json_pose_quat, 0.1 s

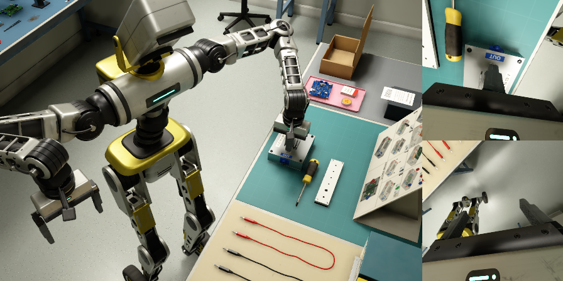R 308 -396 1198, 0 0 -100, 0 -100 0, 110. L 305 354 914, 1 0 -100, -92 -39 -1, 0. Base. Camera 936 -515 2005, -54 45 -71, 65 76 -2
{"right": {"position": [0.308, -0.396, 1.198], "rotation": [0.001, -1.000, -0.001, -0.001], "gripper": 0.110}, "left": {"position": [0.305, 0.354, 0.914], "rotation": [0.002, -0.833, 0.553, -0.003], "gripper": 0.000}, "base": [0.000, 0.000, 0.000]}

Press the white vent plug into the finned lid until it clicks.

{"right": {"position": [0.310, -0.394, 1.199], "rotation": [0.000, -1.000, -0.001, 0.000]}, "left": {"position": [0.305, 0.354, 0.897], "rotation": [-0.002, -0.834, 0.552, -0.003]}}
